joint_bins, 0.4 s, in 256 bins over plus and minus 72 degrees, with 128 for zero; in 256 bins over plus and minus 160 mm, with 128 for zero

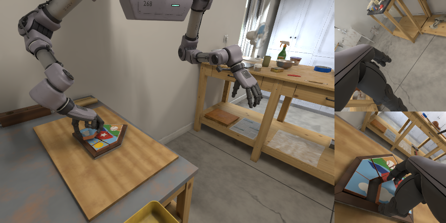R joints -39 49 113 79 -67 -98, 159 -362 67, 1 0 -100, -18 98 -1, 54, tips 15 12 124, 24 81 126, 5 82 125, -12 43 56, -28 40 51. L joints -30 4 130 -9 -64 2, 306 321 161, -2 19 -98, -100 -2 1, 96, tips 15 12 123, 26 -105 124, 5 -106 125, -16 -106 122, -40 -102 103. Torso joints 709. Base. Camera 846 -337 485, -80 39 -46, 42 91 3

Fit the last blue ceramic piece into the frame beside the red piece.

128 124 128 124 121 120 104 128 128 128 128 128 128 128 128 128 128 128 128 128 128 128 128 128 128 128 128 128 255 128 128 128 128 128 128 128 128 128 128 128 128 128 128 128 128 128 128 128
